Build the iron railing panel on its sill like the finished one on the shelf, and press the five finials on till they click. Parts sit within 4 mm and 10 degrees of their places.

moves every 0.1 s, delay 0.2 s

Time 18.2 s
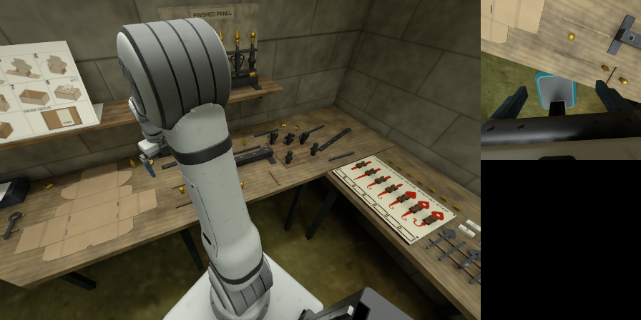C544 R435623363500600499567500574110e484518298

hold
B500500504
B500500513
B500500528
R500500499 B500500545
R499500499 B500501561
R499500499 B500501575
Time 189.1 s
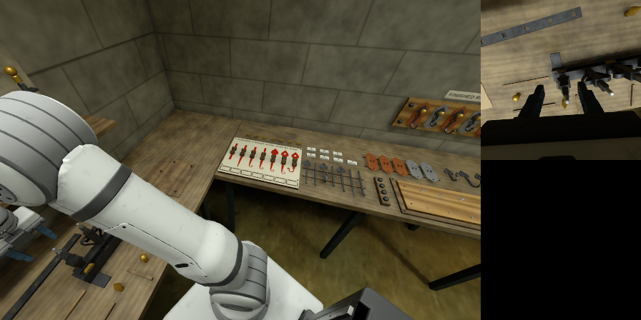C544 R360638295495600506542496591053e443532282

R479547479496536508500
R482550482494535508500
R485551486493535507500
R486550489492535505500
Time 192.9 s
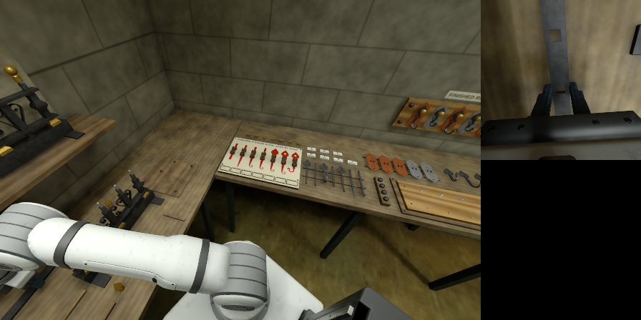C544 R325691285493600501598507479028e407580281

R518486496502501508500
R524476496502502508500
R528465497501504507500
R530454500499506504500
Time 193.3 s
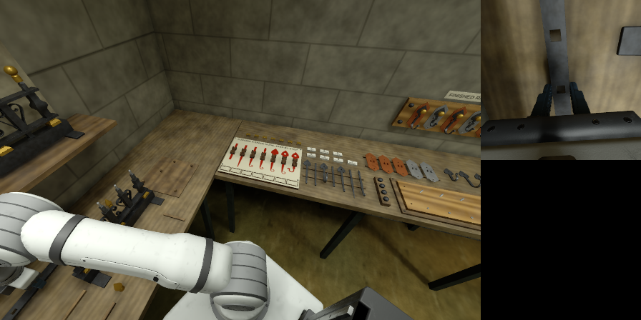C544 R330687284485599504596516479028e411570279

R531447503499507500500
R529443508499507497500
R528444514499506496500
R528448525500502496500
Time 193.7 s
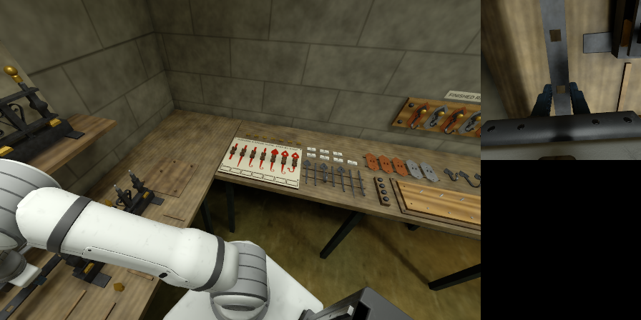C544 R340673284478598505594522473028e424550279

R527453534501499496500
R525458542501497496500
R524463547500496495500
R524468551499497495500
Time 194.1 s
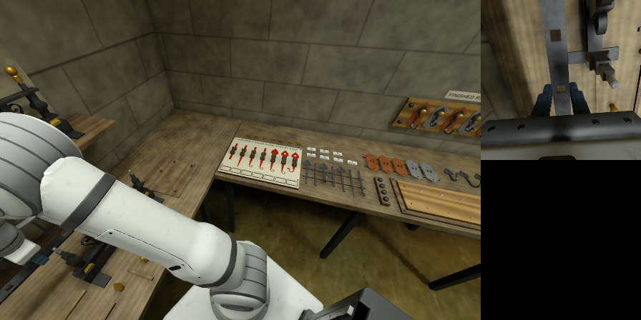C544 R353648294484599506593517468028e438536282

R523471553499498494500
R525476551498500494500
R525481547497501494500
R523490539497500494500
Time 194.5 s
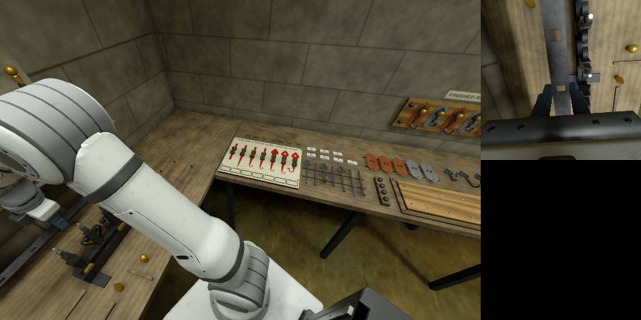C544 R363634315491600504596510472028e447531290

R518498529498499495500
R511505516499499497500
R505506507
R502503502500500499500
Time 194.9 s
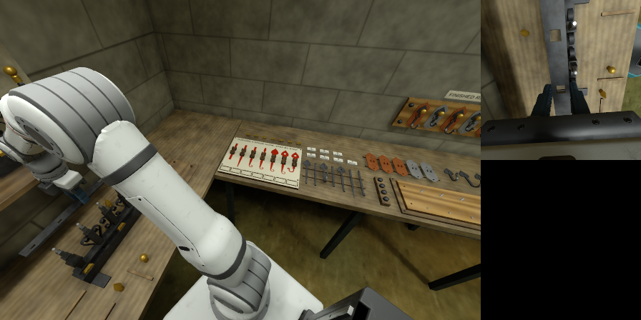C544 R373630332499600500596501472028e450530298

hold
R500498500
hold
hold
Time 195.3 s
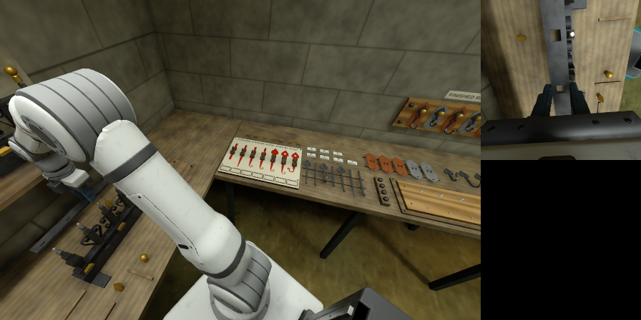C544 R374633334501600499596499472028e450531299

R503499499
R507500498
R510500497500501501500
R512500496
R511501496
